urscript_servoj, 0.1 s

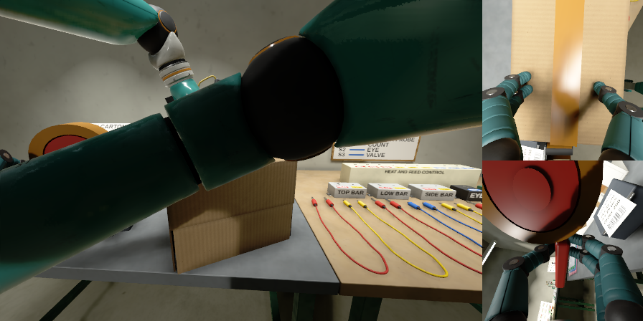R joints 89 1 -94 73 -14 -82 -84, 566 198 184, 98 20 1, 6 -25 -97, 16, tips 0 -17 144, 12 17 145, -12 15 146. L joints 102 18 -68 47 102 -75 49, 583 -107 217, 5 -41 -91, -100 -3 -5, 96, tips 0 58 146, 12 -56 147, -12 -56 147. Torso joints 477. Base. Head -21 14. Camera 195 -32 282, 91 -34 -24, -35 -94 0
servoj([1.5457, 0.0130, -1.6425, 1.2738, -0.2394, -1.4395, -1.4587]) # right
rq_move(223) # right
set_thumb([0.000, -0.017, 0.144]) # right
set_index([0.012, 0.017, 0.145]) # right
set_middle([-0.012, 0.015, 0.146]) # right
servoj([1.7793, 0.3224, -1.1950, 0.8236, 1.7756, -1.3030, 0.8615]) # left
rq_move(61) # left
set_thumb([0.000, 0.058, 0.146]) # left
set_index([0.012, -0.056, 0.147]) # left
set_middle([-0.012, -0.056, 0.147]) # left
set_torso([0.477])
set_base([0.000, 0.000, 0.0000])
set_head([-0.3579, 0.2387])

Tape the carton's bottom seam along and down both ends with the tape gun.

servoj([1.5487, 0.0153, -1.6420, 1.2745, -0.2374, -1.4381, -1.4651]) # right
rq_move(252) # right
set_thumb([0.000, 0.004, 0.134]) # right
set_index([0.012, -0.002, 0.137]) # right
set_middle([-0.012, -0.004, 0.137]) # right
servoj([1.7687, 0.3171, -1.2027, 0.8246, 1.7642, -1.2921, 0.8606]) # left
set_thumb([0.000, 0.057, 0.146]) # left
set_base([0.000, 0.000, 0.0001])
